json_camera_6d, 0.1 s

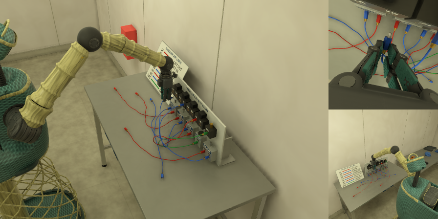R 11 -75 1983, 1 79 61, 40 56 -73, 14. Base. Camera 1368, 0 -79 -61
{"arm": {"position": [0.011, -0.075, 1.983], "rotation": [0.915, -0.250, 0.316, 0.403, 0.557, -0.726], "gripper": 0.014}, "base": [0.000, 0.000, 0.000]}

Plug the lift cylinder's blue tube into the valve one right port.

{"arm": {"position": [0.015, -0.075, 1.987], "rotation": [0.911, -0.259, 0.321, 0.412, 0.555, -0.722], "gripper": 0.000}, "base": [0.000, 0.000, 0.000]}
